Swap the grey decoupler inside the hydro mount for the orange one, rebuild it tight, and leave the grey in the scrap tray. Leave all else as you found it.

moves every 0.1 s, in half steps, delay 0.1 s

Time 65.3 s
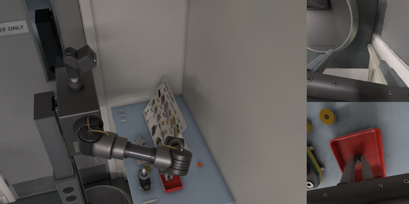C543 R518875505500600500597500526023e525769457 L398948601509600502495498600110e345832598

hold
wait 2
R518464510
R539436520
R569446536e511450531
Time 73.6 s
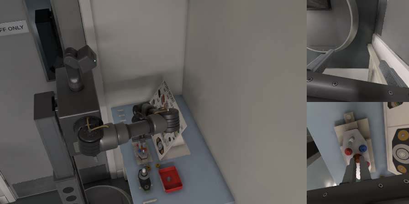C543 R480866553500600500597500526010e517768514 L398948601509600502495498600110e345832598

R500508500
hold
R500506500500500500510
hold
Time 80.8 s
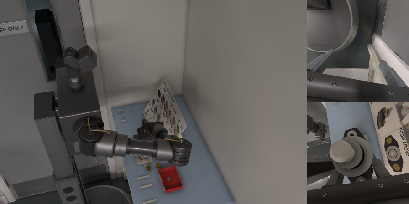C543 R480851551487587547597500526058e526771471 L398948601509600502495499600110e345832598

R501504497
hold
hold
hold
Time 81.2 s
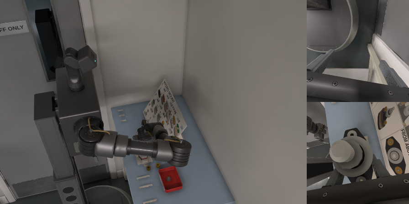C543 R480853552487587548597500526058e526773471 L398948601509600502495498600110e345832598

hold
hold
R499500498
R499506498
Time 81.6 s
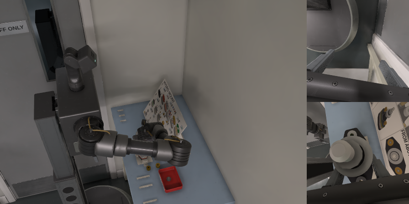C543 R480853552487587548597500526058e526773471 L398948601509600502495498600110e345832598

R500514500
R500518500
R499520498
R501518497
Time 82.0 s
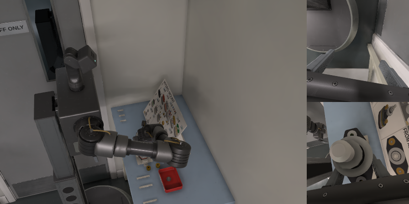C543 R480856552487587548596500526058e525776471 L398948601509600502495498600110e345832598

R499510498
R499502498
hold
hold
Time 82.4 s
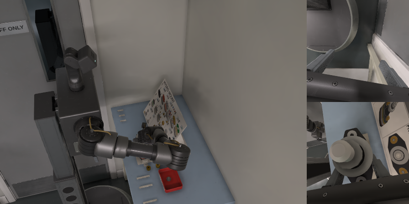C543 R480859552487587548597500526058e524779470 L398948601509600502495498600110e345832598

hold
R500498500
R498500501
R498504501
R500506500
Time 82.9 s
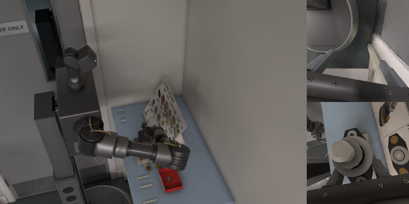C543 R480860552487587548597500526058e524779470 L398948601509600502495498600110e345832598

hold
hold
R500500496
R501498494
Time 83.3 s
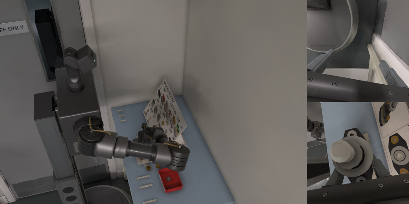C543 R480860552487587548597500526058e524780470 L398948601509600502495498600110e345832598

R503498498
R504496500
R504496502
R500494504
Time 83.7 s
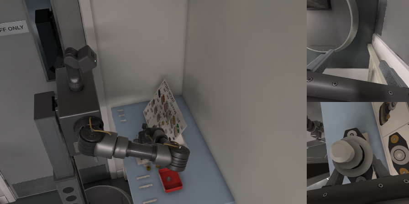C543 R480861552487587548596500526058e524780469 L398948601509600502495498600110e345832598

R499494506
R496494505
R494496502
R493496500
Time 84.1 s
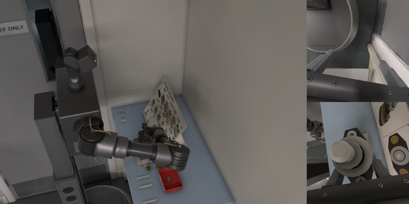C543 R480861552487587548597500526058e524780470 L398948601509600502495498600110e345832598

R493496497
R496496493
R500496493
R501496494
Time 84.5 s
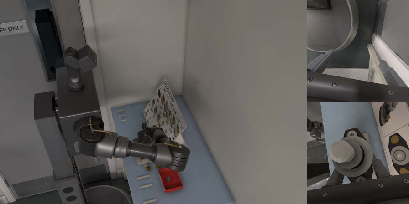C543 R480861552487587548597500526058e524780470 L398948601509600502495498600110e345832598

R501498497
R500498500
hold
hold
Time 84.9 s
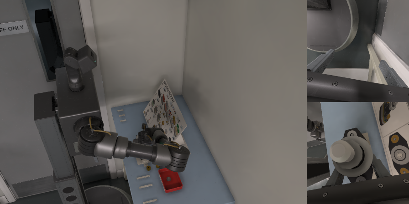C543 R480861552487587548597500526058e524780469 L398948601509600502495498600110e345832598

R498504501
R498510501
R500514500
R500512500
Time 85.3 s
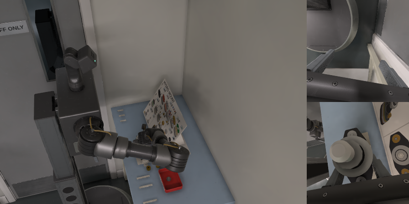C543 R480863552487587548596500526058e524782469 L398948601509600502495498600110e345832598

R499508498e497504499
Re500498500
hold
hold
